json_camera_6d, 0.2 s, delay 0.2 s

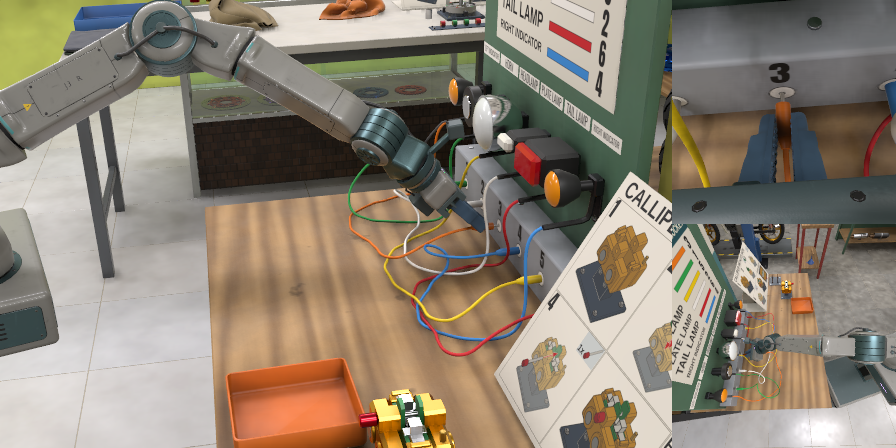R 228 -4 1361, 73 57 38, 15 40 -90, 10. Camera 639, -3 -90 -43
{"arm": {"position": [0.228, -0.004, 1.361], "rotation": [0.666, -0.717, -0.203, 0.155, 0.399, -0.904], "gripper": 0.010}}

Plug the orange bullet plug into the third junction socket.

{"arm": {"position": [0.237, -0.005, 1.363], "rotation": [0.665, -0.719, -0.203, 0.156, 0.399, -0.903], "gripper": 0.000}}
